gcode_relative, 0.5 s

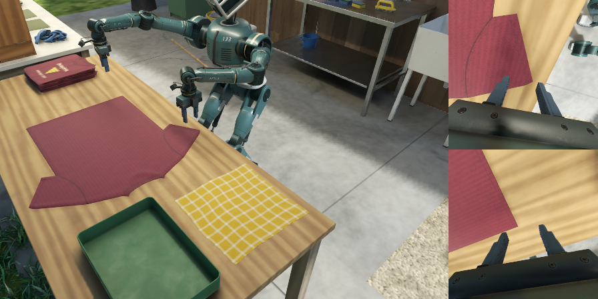R 611 -345 172, 0 -1 -100, -33 -95 1, 59. L 564 221 79, 0 0 -100, -100 9 0, 52. Base. Camera 1451 1177 926, -60 -51 -62, -65 76 0

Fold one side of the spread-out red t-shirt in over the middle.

T1 G91 G1 X0.8 Y15.0 Z-11.7 A0.0 B-0.6 C-15.6 S56.4
T2 G91 G1 X0.7 Y0.6 Z-1.4 A0.0 B0.0 C-1.1 S51.5
